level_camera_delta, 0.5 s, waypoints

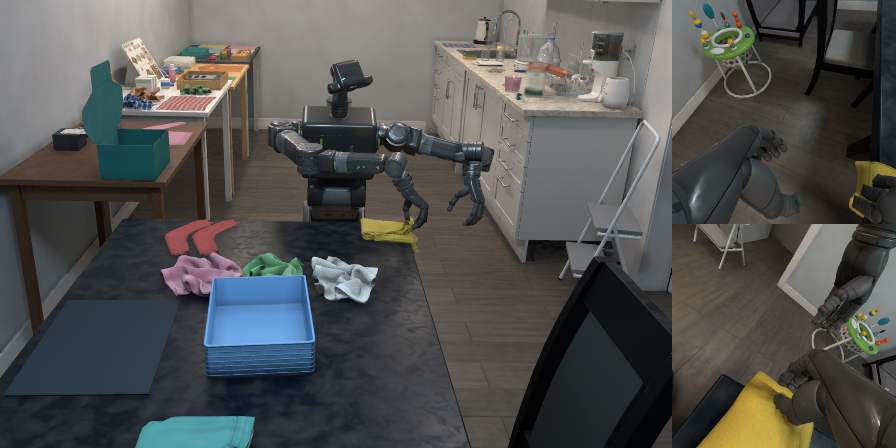R 277 839 2125, -19 98 0, 98 19 -2, 3, tips 16 40 123, 21 58 126, 4 57 125, -12 54 122, -28 56 109. L 434 799 2111, -52 86 0, -63 -38 68, 62, tips 14 -8 124, 21 -86 126, 4 -85 125, -13 -86 122, -28 -88 110. Base. Camera 1632, 1 37 93, 100 -2 0

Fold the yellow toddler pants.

R500498500500500500522t499487502i499507499m500508500r500512500l500511500 L501511498512483516501t500500500i500500500m500501500r500500500l500500500 B499500500
